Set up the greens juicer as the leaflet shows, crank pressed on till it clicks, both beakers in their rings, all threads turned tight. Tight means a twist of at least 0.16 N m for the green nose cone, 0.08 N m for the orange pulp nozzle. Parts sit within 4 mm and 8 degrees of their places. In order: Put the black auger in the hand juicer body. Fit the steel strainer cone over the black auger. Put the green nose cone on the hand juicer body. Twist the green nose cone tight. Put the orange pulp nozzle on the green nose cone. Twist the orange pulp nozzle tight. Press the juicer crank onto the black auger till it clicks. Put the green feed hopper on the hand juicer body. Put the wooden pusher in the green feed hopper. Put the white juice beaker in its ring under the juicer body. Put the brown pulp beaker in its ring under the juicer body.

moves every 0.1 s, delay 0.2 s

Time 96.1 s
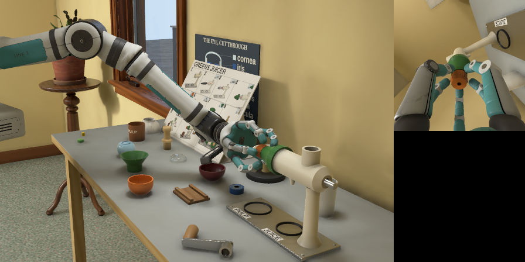C516 R539593524549500413584525548043t500471647i528491646m517524647r483524646l472491647e425533581

R499499500475500546500
R498498500475500545500
R498498500475500545500
R499498500475500545500
R499499500476501545500
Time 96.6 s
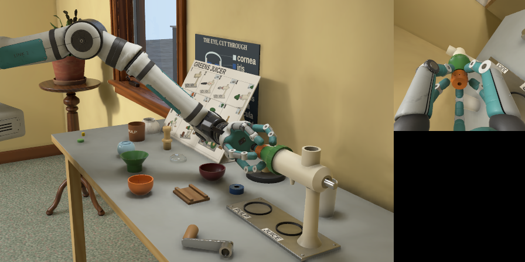C516 R539593524549500413530594517043t500471647i528491646m517524647r483524646l472491647e425534581

R498499500477501542500
R498498500485500527500
hold
hold
R499499500
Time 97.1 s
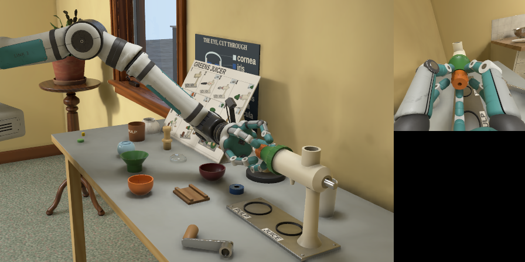C516 R539593524549499413461590478043t500471647i528491646m517524647r483524646l472491647e425534581

Rt500502500i499500500m499498500r501499500l503501500
Rt500505500i496501500m497496500r502496500l506502500
Rm497496500
R498498500501500498500t500505500i496502500m497496500r503496500l506502500
R498498500503500494500t500505500i496502500m497495500r503496500l506502500
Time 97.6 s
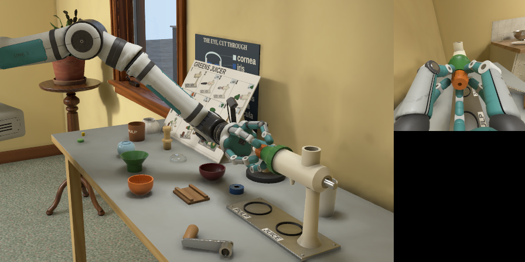C516 R539593524549500413458588476038t500474647i527491646m516522647r484522646l475492647e425534581

R499499500511500480500t500505500i496502500m497495500l506502500
R499499500520500464500t500500499i495501500m500499499r503496500l501500499
R499499499524500457500t500502499i498500499m497497498r501498499l504501498
R499499499524500456500t500506497i494502497m494493496r503495497l509502496
R499498500524500455500t500510496i490504495m491490494r506492495l514504494
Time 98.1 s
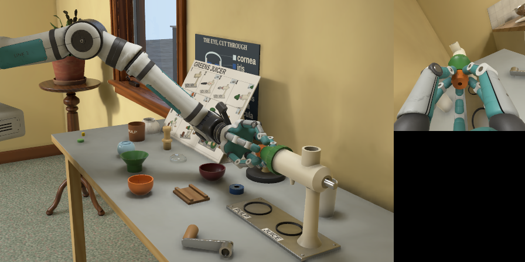C516 R539593524549500413494600497031t500476647i523492647m515519648r487518647l479494648e425534581

R499499500524500455500t500511495i488505494m490489493r507490494l515504492
R498499500524500455500
R498499500524500456500
R499499500524500456500
R499499500524500455500
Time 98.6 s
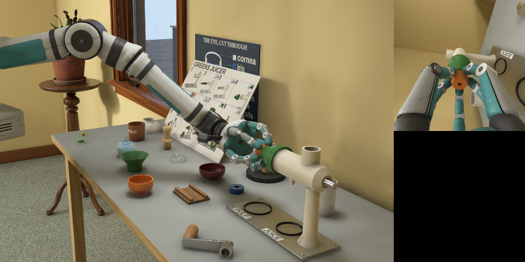C516 R539593524549500413567564538029t500478647i522493646m514518647r487517646l480494647e425534581

R499499500524500455500
R499499500524499456500
R499499500524499456500
R499499500524500455500
R499499500524500455500
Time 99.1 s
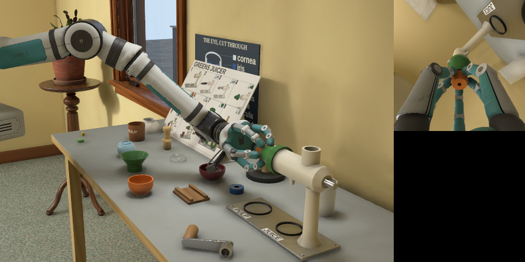C516 R539593523549500413584476548029t500478647i521493646m514518647r487517646l480494647e425534581

R499499501524500456500
R499499501524499456500
R499499500524499455500
R499498500524500455500
R499498501524500455500
